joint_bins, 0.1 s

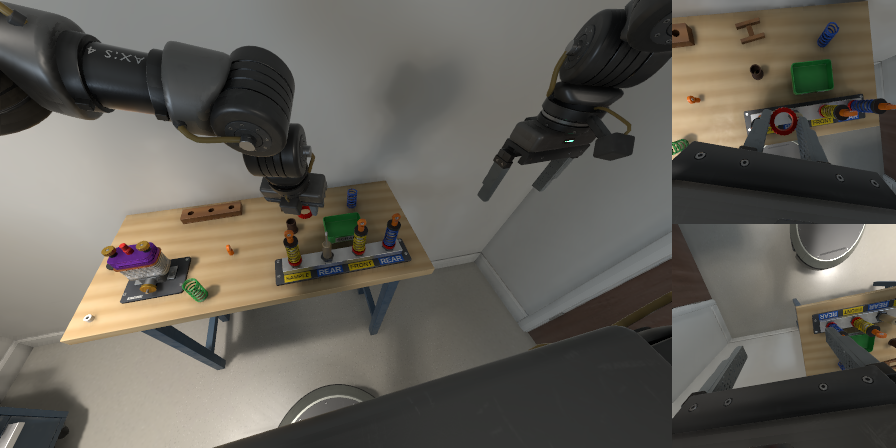R joints -10 137 18 126 -61 37 148, 375 -416 304, 0 0 -100, 0 100 0, 110. L joints 117 0 -102 106 -69 -1 -5, 503 -37 216, 36 -14 -92, -38 -92 -1, 37. Torso joints 740. Base. Camera 126 -19 583, 64 -16 -75, -23 -97 0

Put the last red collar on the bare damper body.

128 128 128 128 128 128 128 255 125 120 127 123 127 126 133 1 128 128 128 128
